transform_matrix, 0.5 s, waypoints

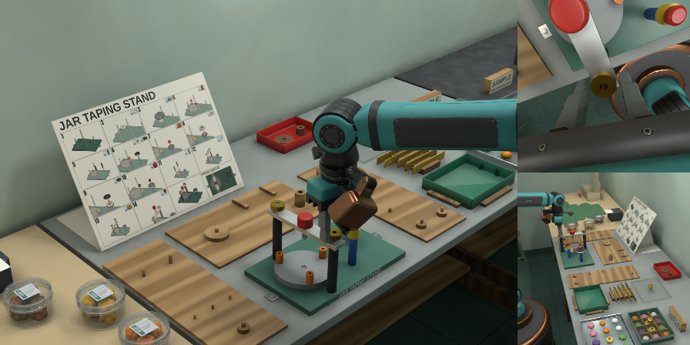R 468 89 141, 0 0 -100, -33 -94 0, 37. Base. Camera -201 1247 997, 52 -71 -48, -81 -59 0
matrix: 0.943 -0.334 0.001 0.468 -0.334 -0.943 0.000 0.089 0.001 0.000 -1.000 0.141; gripper: 0.037
base: 0.000 0.000 0.000

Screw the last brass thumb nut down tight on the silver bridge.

matrix: 0.980 -0.201 0.000 0.467 -0.201 -0.980 0.000 0.088 0.000 0.000 -1.000 0.141; gripper: 0.000
